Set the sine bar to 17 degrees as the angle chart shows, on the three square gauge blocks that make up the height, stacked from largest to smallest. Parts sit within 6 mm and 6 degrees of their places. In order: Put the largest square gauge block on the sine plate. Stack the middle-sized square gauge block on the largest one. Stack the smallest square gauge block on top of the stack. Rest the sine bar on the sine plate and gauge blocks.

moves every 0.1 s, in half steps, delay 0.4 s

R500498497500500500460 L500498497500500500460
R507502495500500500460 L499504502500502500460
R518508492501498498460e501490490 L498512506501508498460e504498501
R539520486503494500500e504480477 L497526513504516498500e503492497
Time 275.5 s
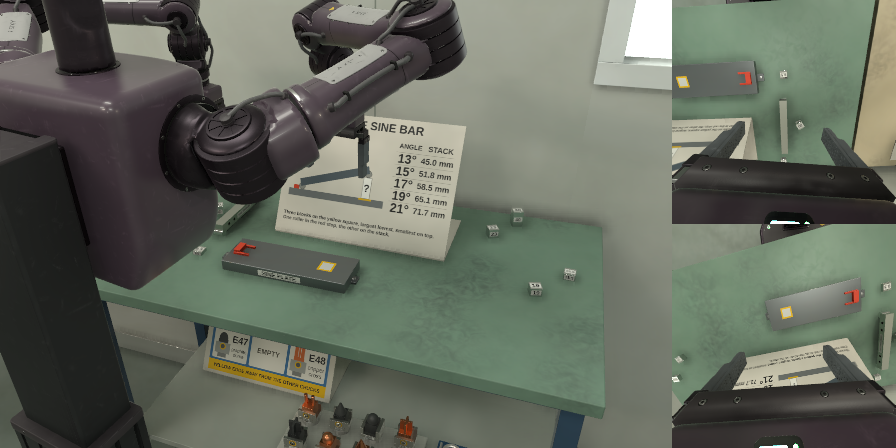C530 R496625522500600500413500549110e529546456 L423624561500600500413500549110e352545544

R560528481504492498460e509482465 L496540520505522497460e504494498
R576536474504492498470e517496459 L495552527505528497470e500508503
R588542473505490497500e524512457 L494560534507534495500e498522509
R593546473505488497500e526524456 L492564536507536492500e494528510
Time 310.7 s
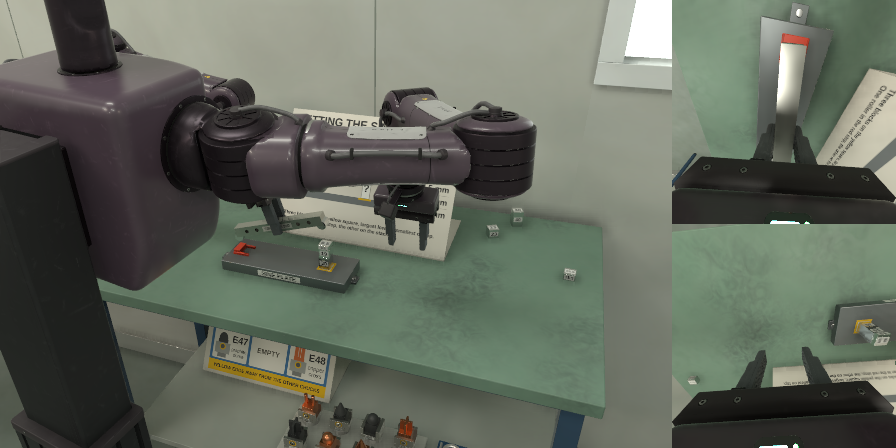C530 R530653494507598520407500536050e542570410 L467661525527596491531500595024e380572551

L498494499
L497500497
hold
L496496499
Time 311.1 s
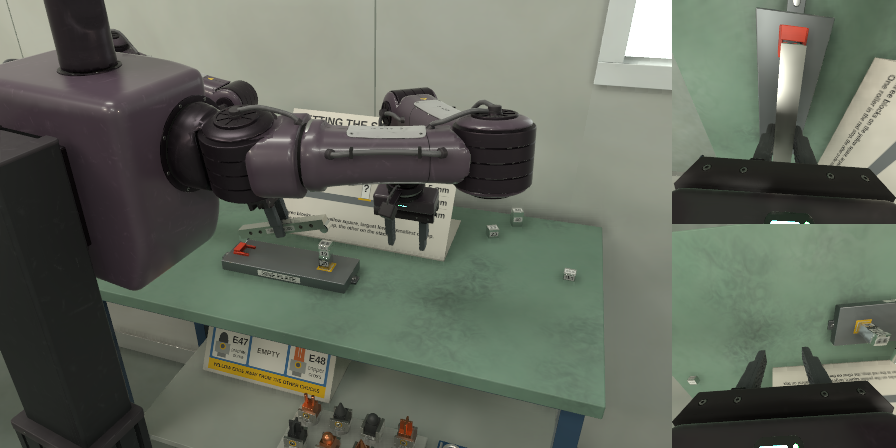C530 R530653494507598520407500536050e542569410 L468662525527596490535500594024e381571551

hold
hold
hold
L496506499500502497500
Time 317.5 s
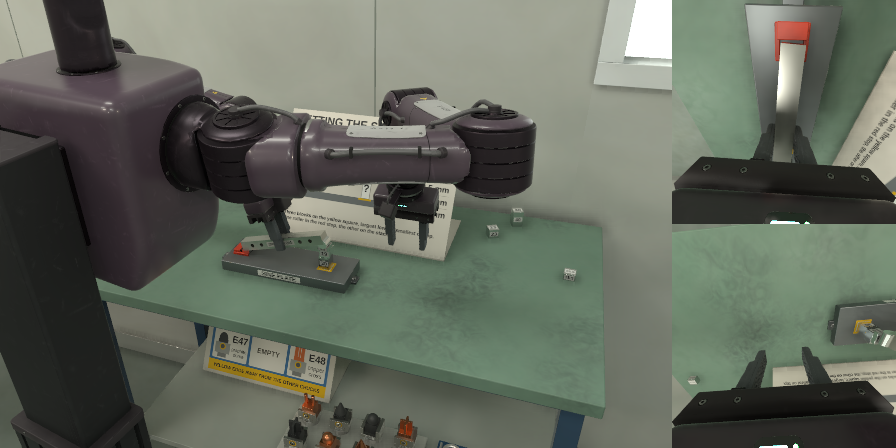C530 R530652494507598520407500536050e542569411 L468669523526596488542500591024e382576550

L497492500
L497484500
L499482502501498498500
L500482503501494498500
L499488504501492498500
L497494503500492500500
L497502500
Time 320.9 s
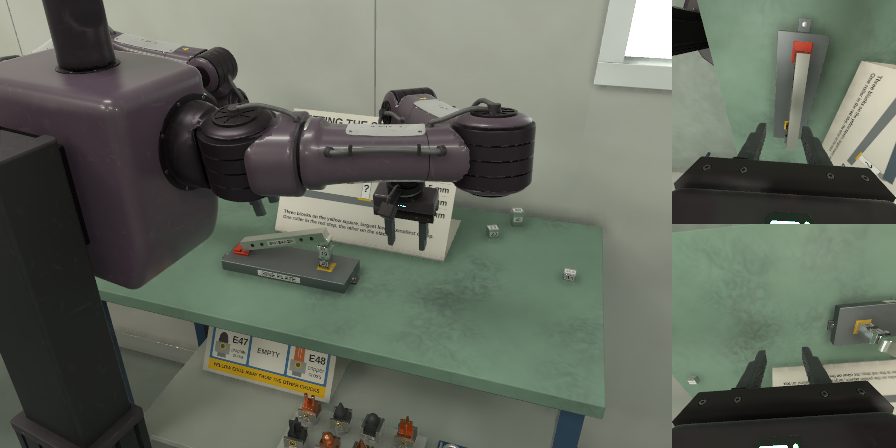C530 R530653494507598520407500536050e542569411 L461642519528596490536499593050e373563551

L497498500
hold
hold
hold
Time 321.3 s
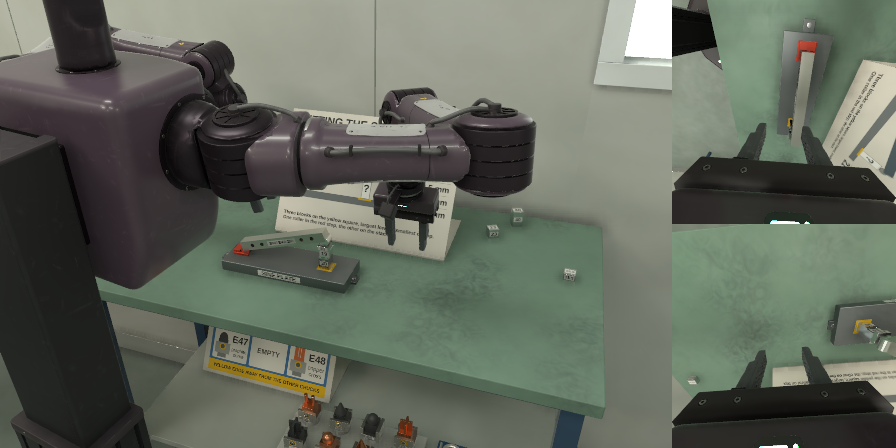C530 R530653494507598520407500536050e542569411 L460641518527596490536500593050e373562551

hold
hold
hold
hold
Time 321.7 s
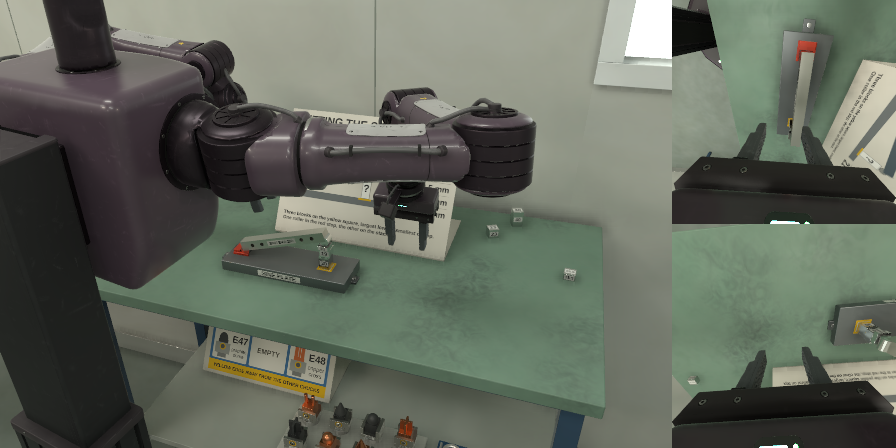C530 R530653494507598520407500536050e542569411 L460641518527596490536500593050e373562551

hold
hold
hold
hold
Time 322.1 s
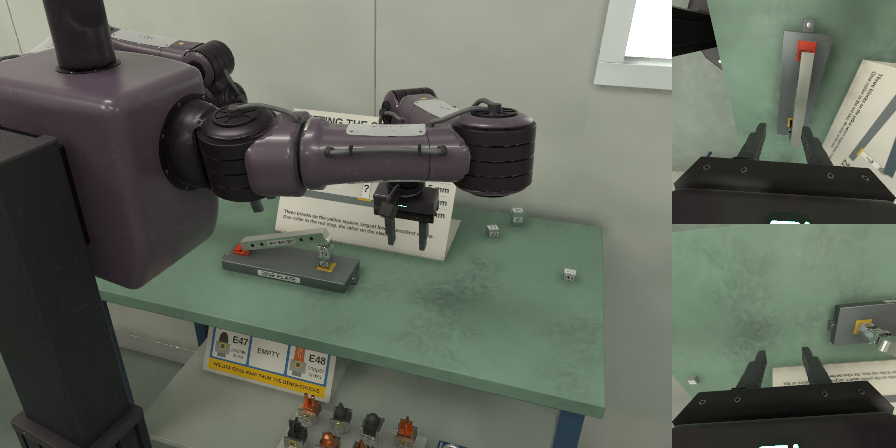C530 R530653494507598520407500536050e542569411 L460641518527596490536500593050e373562551

done
